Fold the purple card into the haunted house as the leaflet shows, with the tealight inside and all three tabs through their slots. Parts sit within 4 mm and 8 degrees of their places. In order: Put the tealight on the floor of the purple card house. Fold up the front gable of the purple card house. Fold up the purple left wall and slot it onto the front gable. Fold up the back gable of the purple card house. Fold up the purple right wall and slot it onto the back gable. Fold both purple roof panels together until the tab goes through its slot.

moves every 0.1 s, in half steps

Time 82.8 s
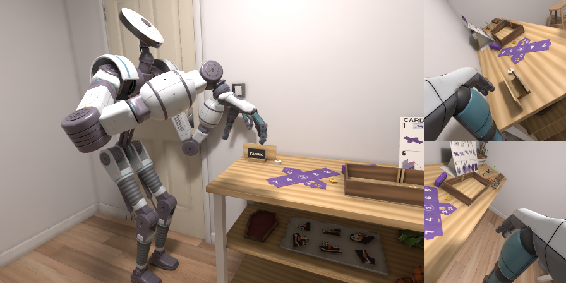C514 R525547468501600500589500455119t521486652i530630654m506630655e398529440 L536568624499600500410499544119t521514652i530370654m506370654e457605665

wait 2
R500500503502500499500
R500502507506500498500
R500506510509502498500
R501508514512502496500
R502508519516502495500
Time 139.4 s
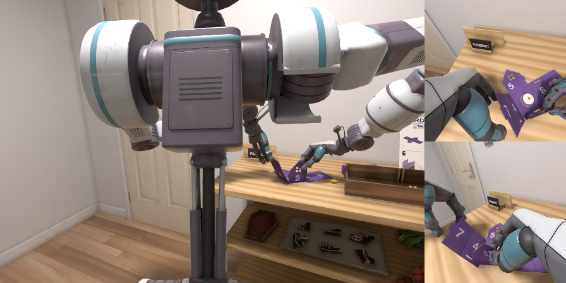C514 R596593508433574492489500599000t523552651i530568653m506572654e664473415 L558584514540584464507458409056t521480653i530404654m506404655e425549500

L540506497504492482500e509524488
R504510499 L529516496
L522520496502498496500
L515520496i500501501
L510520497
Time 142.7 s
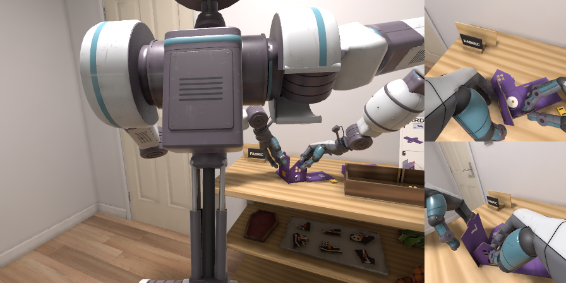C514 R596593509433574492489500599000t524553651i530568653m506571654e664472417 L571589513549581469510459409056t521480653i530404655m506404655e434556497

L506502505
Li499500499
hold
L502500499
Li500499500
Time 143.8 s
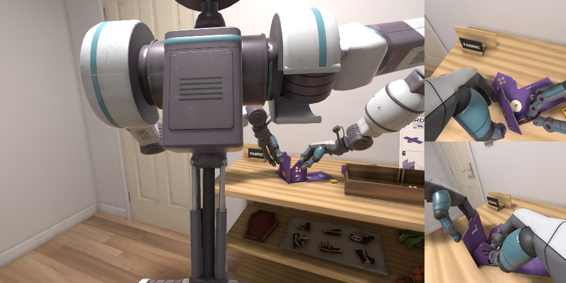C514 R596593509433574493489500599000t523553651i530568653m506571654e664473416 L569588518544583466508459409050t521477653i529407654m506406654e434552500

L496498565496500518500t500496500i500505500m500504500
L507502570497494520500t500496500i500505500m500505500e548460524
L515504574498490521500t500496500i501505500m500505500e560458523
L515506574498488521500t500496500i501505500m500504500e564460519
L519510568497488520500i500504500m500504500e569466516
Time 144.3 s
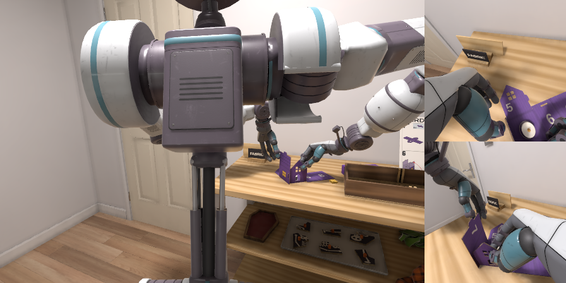C514 R596593509433574493489500599000t523553651i530568653m506571654e664473416 L569589533533588465518458411041t521473653i530412655m506411654e445542505

L522516566497488520500t500496500m500501500
R500502497503502500500 L527528560496486518500t501487497i500508498m500505499
R502502493508506501500 L532534556498486517500t502479495i500514497m500507498
R503504488512508503500 L535540546496486515500t500502500i500499500m500501500e582476496
R504504485515510504500 L534538539498488514500t499509502m500497501e578460501
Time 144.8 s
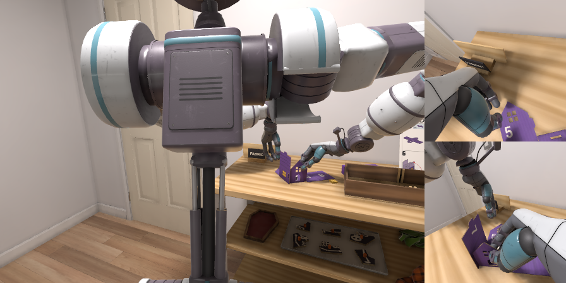C514 R596593509433574498492495600000t523553651i530568653m506571654e666478409 L576596550522590463535458417015t523456650i530424653m506419653e465536506

R502504483515510504500 L527530530500490510500e561458502
R502504486514510502500 L517522522499494506500i500496501e540472500
L507508512500496503500e520486500
L502504506
hold
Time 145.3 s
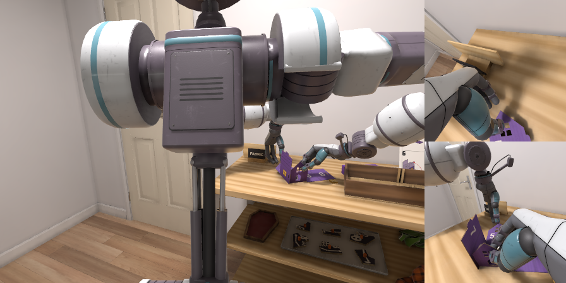C514 R597593506432573509498486599000t523553651i530568653m506572654e669488396 L579600554519591463542459419034t521469653i530415655m506414654e475530506

hold
R502504499
L499504496
L500510490502498499500
L500520487502496499500
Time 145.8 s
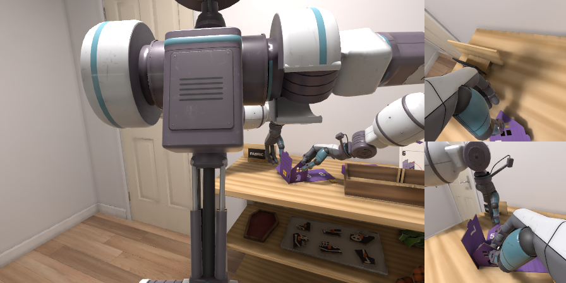C514 R597593506432573509498486599000t523553651i530568653m506572654e669488396 L579601554519591464542459419034t521469653i530414655m506414654e474531506

L504524485
L505524486
L510518483
L511510482
Rt501516493m500495497 L513504478
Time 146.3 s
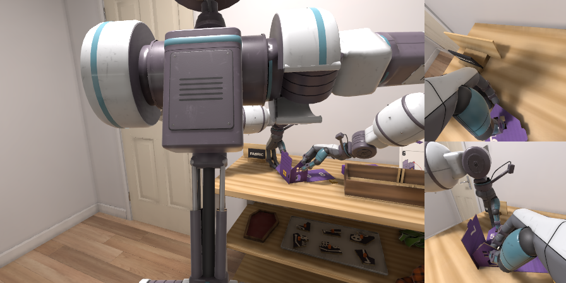C514 R597593507432573509498486599000t523553651i530568653m506572654e669488396 L581606550520591465543459419034t521469653i530414655m506414654e475534504

L510502480
L510500483
R501504502497498500500 L506496491
R500502507492494499500 L504488492
R501502512486490498500 L502478493e497476510
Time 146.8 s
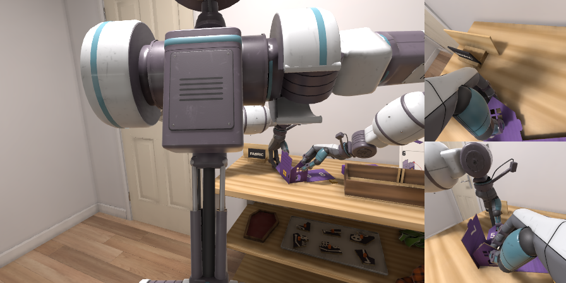C514 R597593507432573507497487599000t523553650i530568653m506572654e668486399 L583605546520591465543460419034t521469653i530414655m506414654e475535504

R502502513484488499500 L503468490e495458516
R502502513486490498500 L502458486i500501500e496456518
R502502509488492497500 L503456478e494468512
R502502506490494497500 L506454471e494478509
R501504504494496499500 L506454465m500501500
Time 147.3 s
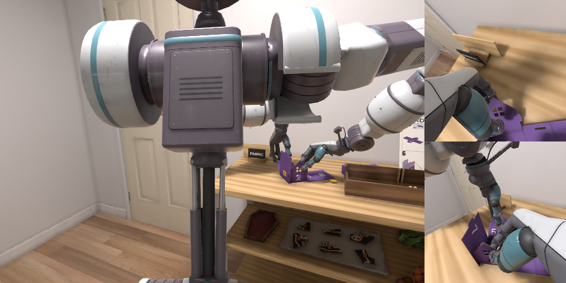C514 R597593509433574493488499599000t523553651i530568653m506572653e664473415 L584595542520592465543460419035t521469653i530415655m506414655e473526507

R501506502 L507460460
R501506502 L509464456
R500508500 L509474456501502502500m499502499e503506498
R500510500 L508484461508506501500e500508497
L508496467516510501500
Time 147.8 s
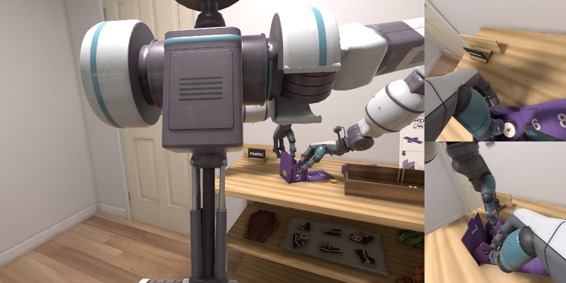C514 R597593509433574492487499599000t523553650i530568653m506572653e664473416 L585587531519592467542462418034t521469653i530415655m505414654e473526508

L506502471523516500500m500502500
R502510499 L505508476527518500500
L502512483532520499500
L503514490533520498500t500497500i500503500m501499500
L500514497535520496500m501501500e482490509
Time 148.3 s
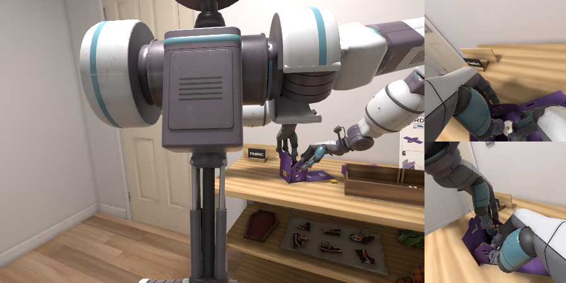C514 R597593509433574492487499599000t523553650i530568653m506572653e664473416 L586588527517598485530481406034t521469653i530415655m505416654e470525509

L500510503532518496500t501491498i500506498m500503499e482488509
L498508504524512495500t502484496i500510497m500506498e484492505
L500504503515508496500t502478493i500514495m500508497
hold
Lt501488497i500509498m500506499
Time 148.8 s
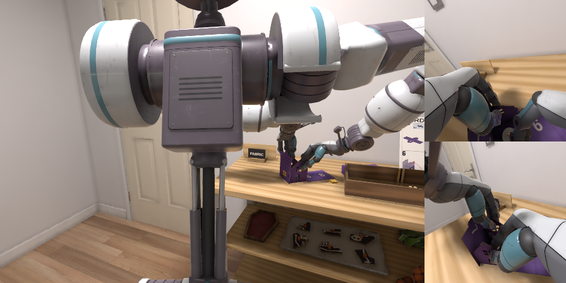C514 R597593509433574492487499599000t523553650i530568653m506572653e664473416 L586590528519598504518501402005t523450648i530428651m506422652e466523510

Li500507499m500504500
Lm500504500
Lt500492497i499510497m500504499
L503504500t501490497i499511497m500505500
L503506500
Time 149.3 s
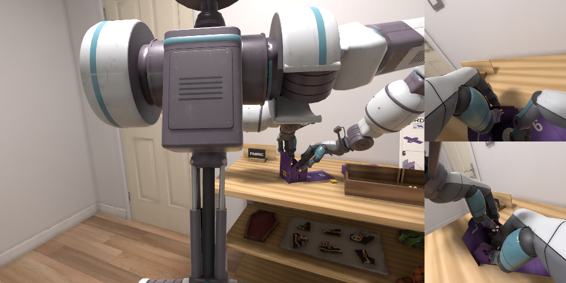C514 R597593509433574492487499599000t523553650i530569653m506572653e664473416 L586590528519598504518501402000t523447649i529430652m506429652e466523510

L500508500i500511497
R500510497 L500510500t501487495i500513496m500504499
Rt500515494i499484493m500496499 Lm500505499
Lt501486495
Lt501485495i500513495
R502510496497498500500
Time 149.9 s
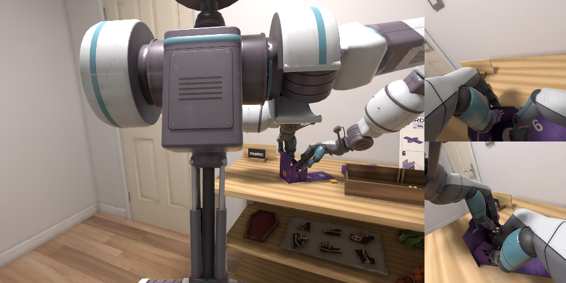C514 R597593510433574492487499599000t523553650i529569653m506572654e664473417 L586590528519598505518501402000t523448650i529431653m506430653e466524510

hold
L501508502t501484494i499514495m501505498
hold
L501510502
L501512504
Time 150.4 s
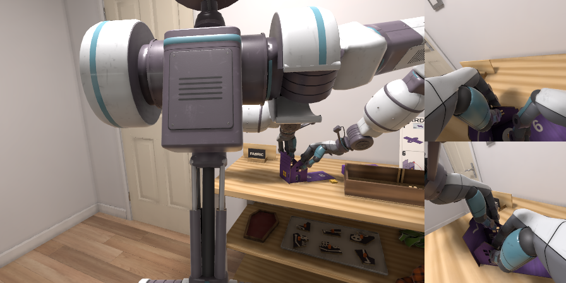C514 R597593509433574491486500599000t523553650i529569653m506572654e663472418 L586590528519598505518501402000t523448650i529431653m506430653e466524510

R502504496
R502500496t500511496i500487495m500497499
Rt500504499i500496499m500499500
R502500499500500500500t501500500i500501500m500501500
Rt500499500
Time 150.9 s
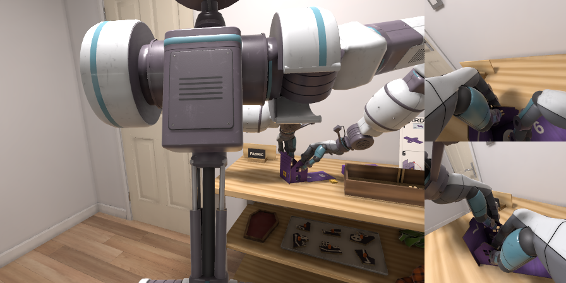C514 R597593509433574491487500599000t523552651i529571654m506573654e663472417 L586590528519598505518501402000t523448650i529431653m506431653e466524510

Ri500500499
Rt500499499i500500499m500501499
Rt500497500i500502500m500503500
Rt500497500i500503500m500504500
Rt500497500m500503500
Rt500496501m500501500
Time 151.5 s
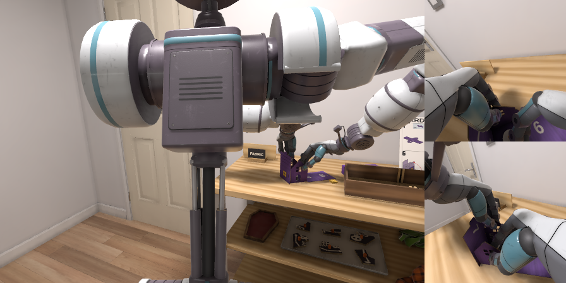C514 R597593509433574491487500599007t522549650i529575654m506577654e663472417 L586590528519598505518501402000t523448650i529431653m506431653e466524510

R503500500t500493502i500502501 Lm500504499
R510490503t499488503i500506501m500504501
R520478503t499487502i501508501m500506501
R529466506
R534462505t500494500m500503500
